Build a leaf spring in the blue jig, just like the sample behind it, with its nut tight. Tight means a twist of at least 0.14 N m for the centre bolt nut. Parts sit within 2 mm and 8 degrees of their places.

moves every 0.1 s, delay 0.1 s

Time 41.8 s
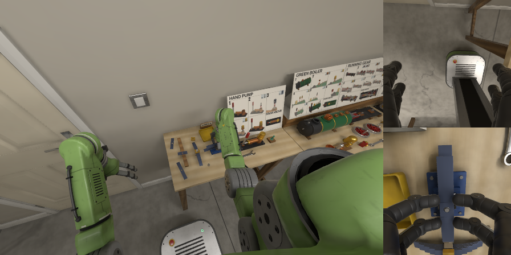C551 R539685365502600502531501405014t518484629i518515630m482515630r482484630e546626289 L424656298499600499594501534126t518574647i518426647m482426647r482574647e450617234

R501503499
R501507499
R500508499
R500507499
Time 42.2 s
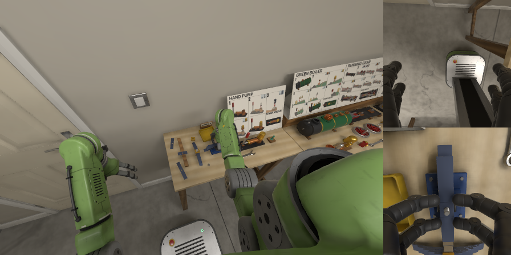C551 R539688365502600502531501405014t518484629i518515630m482515630r482484630e546627289 L424656298499600499594501534126t518574647i518426647m482426647r482574647e450617234

R500507498
R500506498
R500505499
R499503499
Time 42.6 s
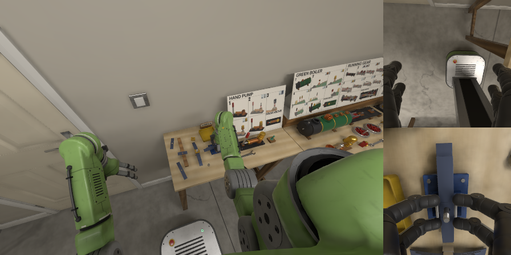C551 R539691365502600502531501405014t518484629i518515630m482515630r482484630e546628289 L424656298499600499594501534126t518574647i518426647m482426647r482574647e450617234

hold
R500501498
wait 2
R500500499t500501500i500499500m500498499r500503499
Rt500501500i500499500m500499500r500501500
R500499499t500499500i500501500m500501500r500499500
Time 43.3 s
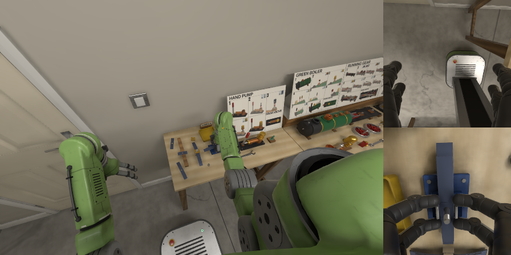C551 R539691365502600502531501405015t518484629i518515630m482515630r482484630e546628289 L424656298499600499594501534126t518574647i518426647m482426647r482574647e450617235

R500498499t500498500i500502500m500502500r500498500
R500497499t500497500i500503500m500503500r500497500
R500495499t500496500i500504500m500504500r500496500
R501486498t500495500i500507500m500506500r500494500
R498477496500502500500t500496501
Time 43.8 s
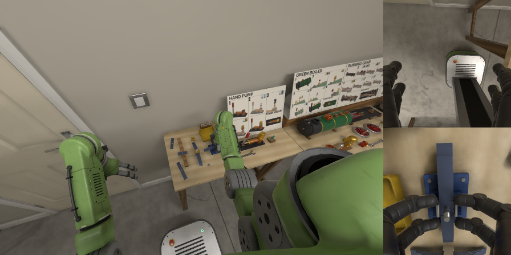C551 R539688365502600502531501405023t518479629i518519630m482519630r482480630e546628289 L424656298499600499594501534126t518574647i518426647m482426647r482574647e451617234

R485476486501513500500m500504500
R470482474501525501500
R459492466501532501500
R454500461500537502500
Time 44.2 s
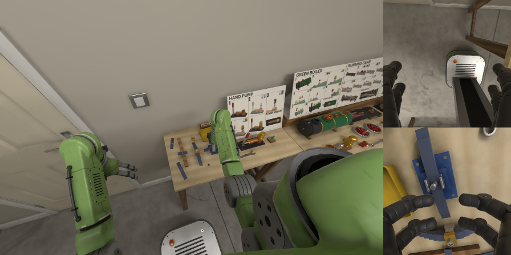C551 R527681357502600504499504400030t518477631i518523630m482523630r482477630e544629279 L424656298499600499594501534126t518574647i518426647m482426647r482574647e450617234

R452503459500539502500
R451504460500539502500
R452505461500539503500
R454506461500538504500
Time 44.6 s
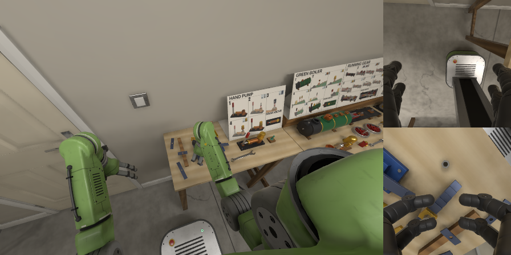C551 R507682342502600504444504418030t518477631i518523630m482523630r482477630e543635268 L424656298499600499594501534126t518574647i518426647m482426647r482574647e451617235

R458507463500535504500
R464508467500529503500
R472508474500519502500
R480506482500509502500
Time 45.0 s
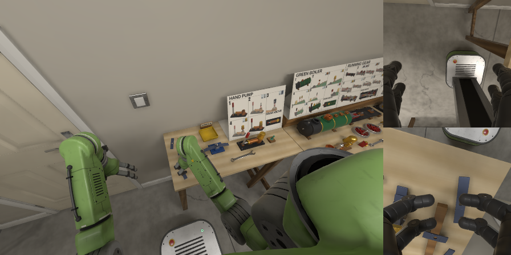C551 R493685329500600505414503448030t518477631i518523630m482523630r482477630e544639263 L424656298499600499594501534126t518574647i518426647m482426647r482574647e451617235

R490504490
R497501496
hold
hold
R500507499
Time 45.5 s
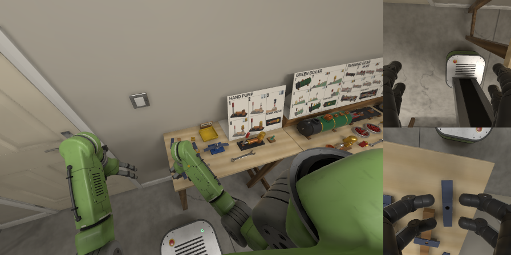C551 R490686327499600505413502450030t518477631i518523630m482523630r482477630e544640262 L424656298499600499594501534126t518574647i518426647m482426647r482574647e451617235

R500515499500501500500
R500519499
R500519499500501500500
R500516499
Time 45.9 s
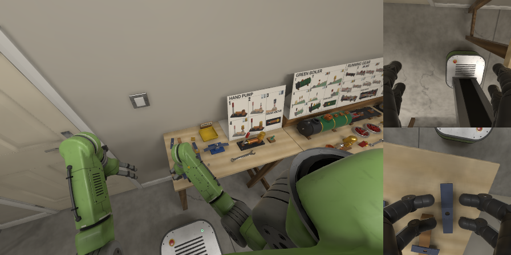C551 R490693327499600504413502451030t518477631i518523630m482523630r482477630e544642262 L424656298499600499594501534126t518574647i518426647m482426647r482574647e451617235

R500512498
R501506498
hold
R500500499
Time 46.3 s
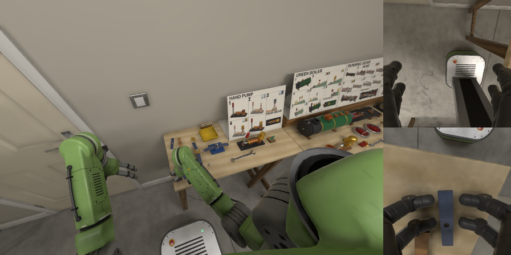C551 R490697327499600505413502452030t518477631i518523630m482523630r482477630e544643261 L424656298499600499594501534126t518574647i518426647m482426647r482574647e451617235

hold
Rt500505500i500498500m500497500r500503500
Rt500507500i500492500m500492500r500505500
Ri500493500m500495500
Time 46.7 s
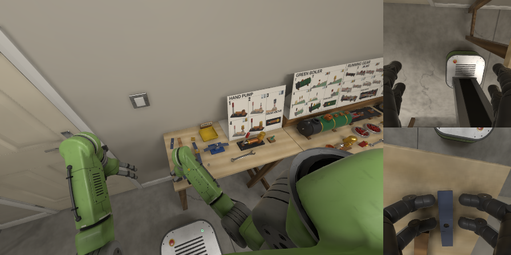C551 R490698327499600505413502452024t518481631i518521630m482520630r482479630e544643261 L424656298499600499594501534126t518574647i518426647m482426647r482574647e451617235

R501499499m500495500r500505500
Ri500496500m500495500r500505500
Rt500501500m500496500r500505500
Rt500503500
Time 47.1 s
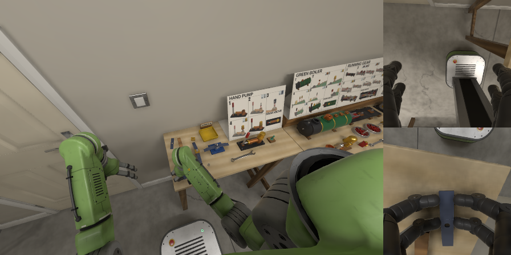C551 R490697327499600505413502452014t518484631i518515631m482515631r482484631e544643261 L424656298499600499594501534126t518574647i518426647m482426647r482574647e451617235

Rt500499499i500498499m500498499r500502499
Rt500501498i500495497m500495497r500505497
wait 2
R502499496
R505499492
R507499488i500496498
